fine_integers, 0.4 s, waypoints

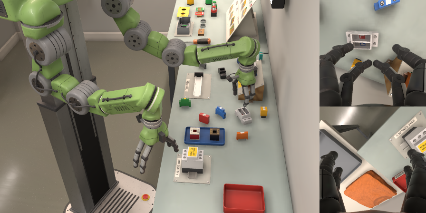R 488 -206 192, 0 0 -100, 35 94 0, 126, tips 18 -74 147, 18 74 147, -18 74 147, -18 -74 147. L 587 360 95, 0 0 -100, -77 64 1, 72, tips 18 44 147, 18 -44 147, -18 -9 147, -18 8 147. Base. Camera 1038 -971 1142, -44 65 -62, 85 52 -7
48804,-20625,19162,-5505,-30907,4,12610,1842,-7386,14666,1842,7367,14672,-1842,7367,14672,-1842,-7368,14672,58705,36000,9525,13366,-28404,-101,7235,1842,4423,14656,1842,-4412,14688,-1842,-852,14670,-1842,850,14670,0,0,0

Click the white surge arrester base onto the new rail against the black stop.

48675,-20616,19245,-5510,-30939,7,12610,1842,-7381,14668,1842,7362,14674,-1842,7362,14674,-1842,-7362,14674,58571,36019,9548,13398,-28400,-70,7213,1842,4404,14656,1842,-4390,14706,-1842,-878,14666,-1842,877,14666,2143,-179,-216
